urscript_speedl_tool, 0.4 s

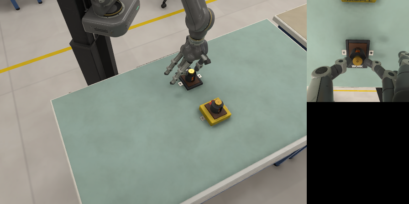R 155 833 718, 0 100 0, -91 0 -41, 34, tips 0 -30 176, 30 111 168, 0 28 178, -30 111 168. Base. Camera 912, -2 84 55, 100 3 0

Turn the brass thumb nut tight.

speedl(in_tool([0.001, 0.000, 0.000, 0.01, -0.01, -2.01]), a=5)
rq_move(197)
set_thumb([0.000, 0.000, 0.000])
set_index([0.000, 0.027, -0.018])
set_middle([0.000, 0.000, 0.000])
set_ring([0.000, 0.015, -0.013])
set_base([0.000, 0.000, 0.000])
